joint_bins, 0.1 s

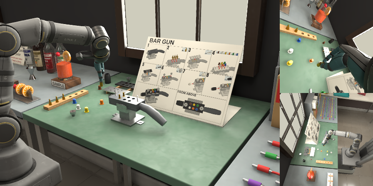R joints 18 5 4 99 36 60 -73, 483 -4 914, 1 0 -100, 71 71 1, 0, tips 12 34 105, 13 49 105, 5 37 59. Torso joints 366. Base. Camera -268 -822 1284, 72 59 -37, 62 -78 -5

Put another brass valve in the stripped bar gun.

135 134 123 117 129 138 121 0 128 128 128 128 128 128 128 128 128 128 128 128 128
